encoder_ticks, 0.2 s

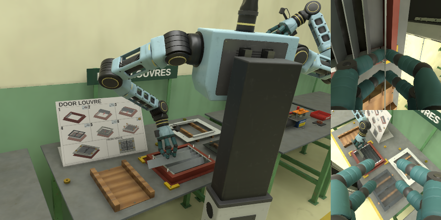R joints 7 72 44 115 132 -105 60, 325 -308 617, 20 73 -66, 96 -27 -1, 30, tips 19 -23 131, 19 23 131, -19 23 131, -19 -23 131. L joints 50 53 -105 107 87 -65 70, 185 176 95, -56 -17 -81, -76 -27 59, 0, tips 18 5 130, 19 -7 131, -19 -7 130, -19 5 130. Torso joints 894. Base. Camera -759 504 685, 90 -27 -35, -26 -96 9
2124,2865,2546,3355,3554,851,2727,30,19,-23,131,19,23,131,-19,23,131,-19,-23,131,2618,2649,854,3267,3038,1310,2844,0,18,5,130,19,-7,131,-19,-7,130,-19,5,130,894,0,0,2048

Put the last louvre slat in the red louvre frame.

2125,2865,2546,3354,3556,851,2727,30,19,-23,132,19,23,131,-19,23,131,-19,-23,131,2641,2505,877,3178,3076,1282,2895,0,18,-14,119,19,23,111,-19,20,112,-19,-23,111,893,0,0,2048
